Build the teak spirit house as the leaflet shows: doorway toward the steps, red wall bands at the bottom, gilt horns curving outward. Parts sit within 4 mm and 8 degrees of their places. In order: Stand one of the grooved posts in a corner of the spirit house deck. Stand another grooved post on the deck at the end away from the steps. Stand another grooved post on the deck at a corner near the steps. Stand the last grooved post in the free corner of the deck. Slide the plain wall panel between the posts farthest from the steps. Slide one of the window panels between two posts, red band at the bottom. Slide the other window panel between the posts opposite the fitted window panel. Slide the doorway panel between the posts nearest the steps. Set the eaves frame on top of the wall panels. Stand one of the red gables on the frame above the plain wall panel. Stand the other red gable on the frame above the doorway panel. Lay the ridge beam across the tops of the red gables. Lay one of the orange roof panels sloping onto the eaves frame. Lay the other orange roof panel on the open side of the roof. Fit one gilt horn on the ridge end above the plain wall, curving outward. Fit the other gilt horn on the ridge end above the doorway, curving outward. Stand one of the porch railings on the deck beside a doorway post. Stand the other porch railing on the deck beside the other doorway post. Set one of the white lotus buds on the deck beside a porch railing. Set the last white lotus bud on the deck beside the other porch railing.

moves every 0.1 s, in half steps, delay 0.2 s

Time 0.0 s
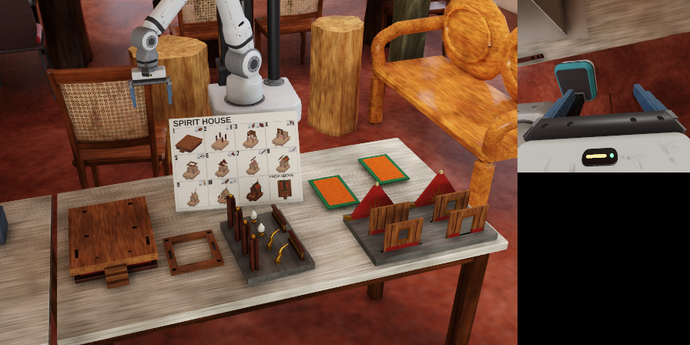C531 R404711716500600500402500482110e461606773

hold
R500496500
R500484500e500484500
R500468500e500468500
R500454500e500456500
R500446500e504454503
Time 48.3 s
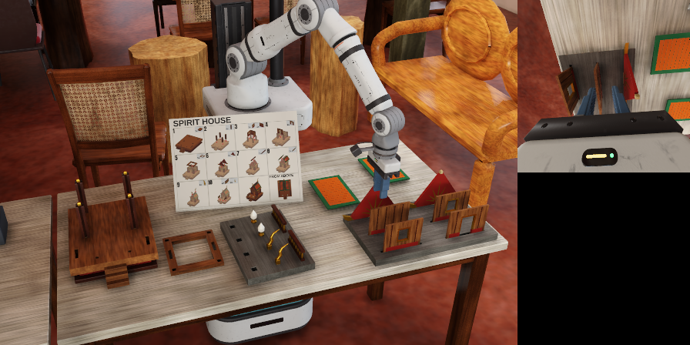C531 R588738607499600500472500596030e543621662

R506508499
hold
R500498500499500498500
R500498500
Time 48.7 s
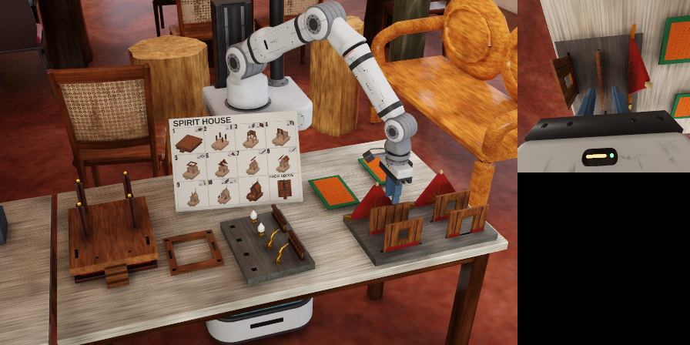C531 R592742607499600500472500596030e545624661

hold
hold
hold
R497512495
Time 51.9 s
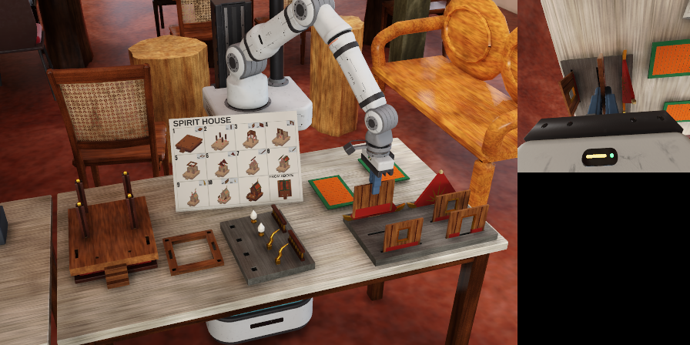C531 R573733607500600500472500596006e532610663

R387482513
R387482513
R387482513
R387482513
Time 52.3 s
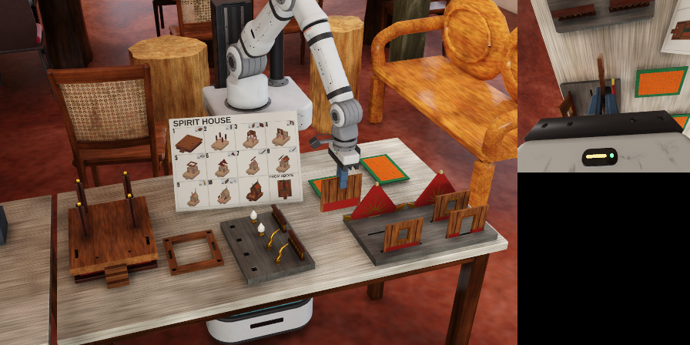C531 R546729610500600500472500596006e519601665

R389482512
R388482515
R388482515
R387482513
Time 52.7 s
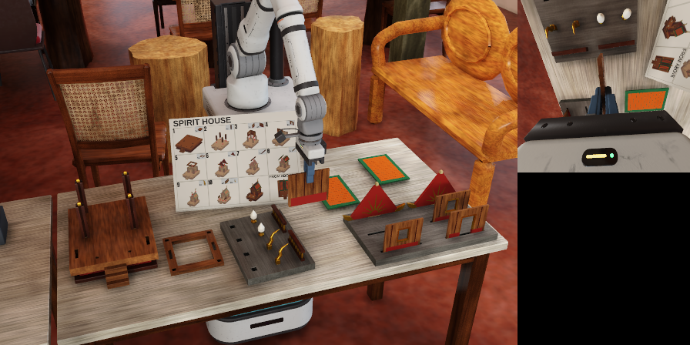C531 R526726613500600500472500596006e506594669

R387482513
R387482513
R389482512
R388482511498502501500
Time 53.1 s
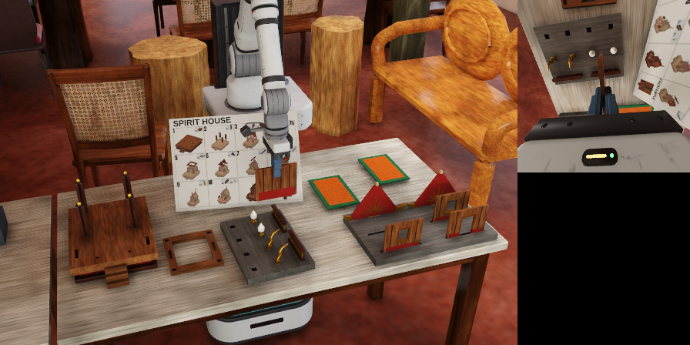C531 R502723616500600500472500596006e493589673

R387482513
R387482513
R386482512
R388482511
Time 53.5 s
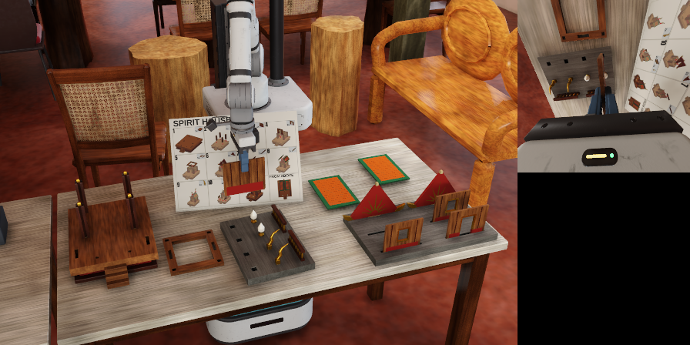C531 R475719619500600499473501596006e482587677

R388482511
R386482512
R386482512
R386482512
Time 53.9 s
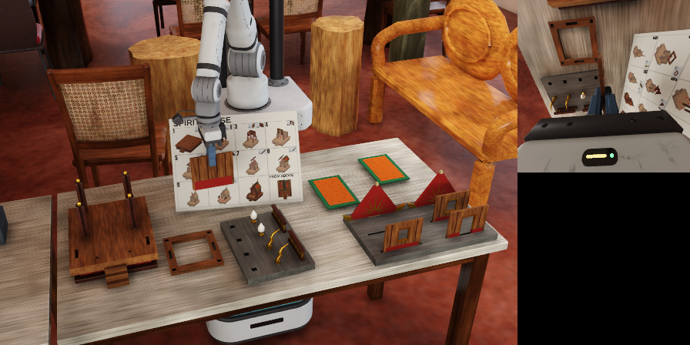C531 R455715621500600499473501596006e472586680

R386482512
R385482510
R385482510
R386482512
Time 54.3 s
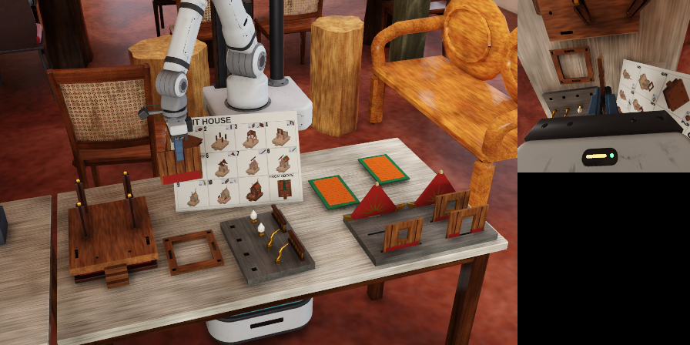C531 R431712624500600499473501596006e462587682

R386482512
R386482512
R389482512
R389482512
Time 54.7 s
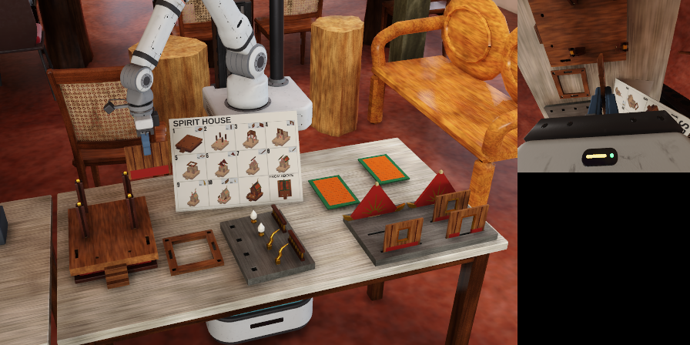C531 R408708627500600500473501596006e452591683

R391486513
R399494511
R424510507
R450524504
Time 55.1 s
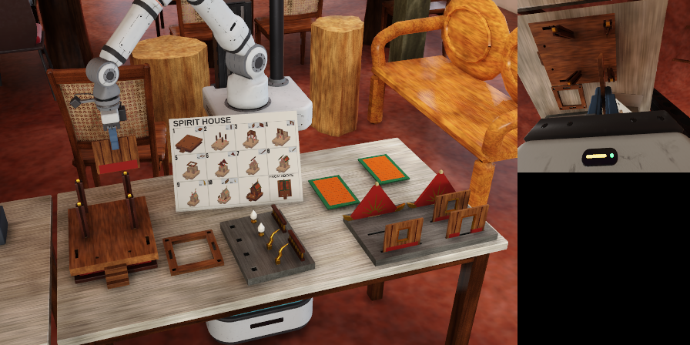C531 R384705630500600500473500596006e441596683

R477520503
R494508501
hold
hold
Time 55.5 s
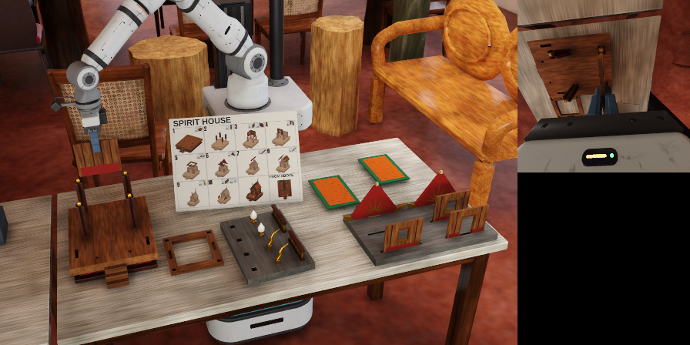C531 R375709631500600500473500596006e436600682

hold
hold
hold
R500506500
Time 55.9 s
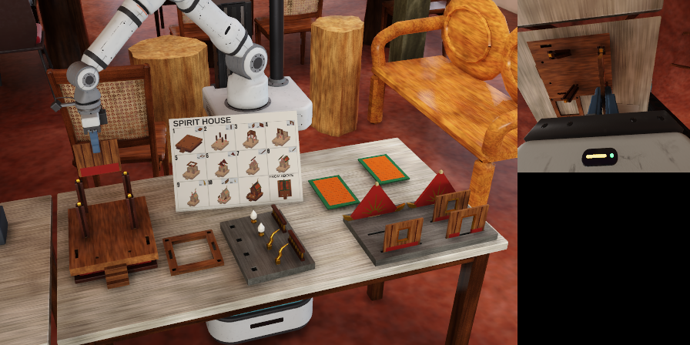C531 R375709631500600500473500596006e436600682

R500514500
R500518500
R500518500
R500514500
R500512500
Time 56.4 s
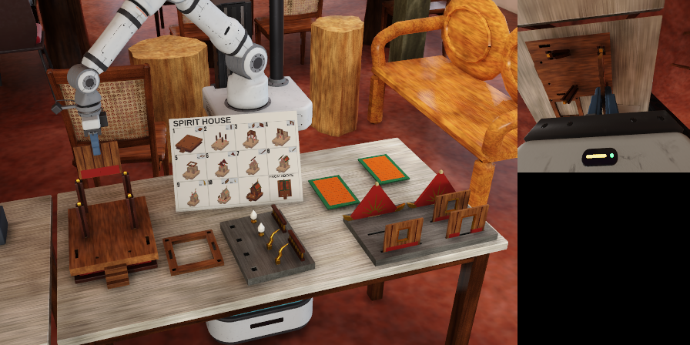C531 R375712631500600500473500596006e435601681

hold
hold
hold
R500522500
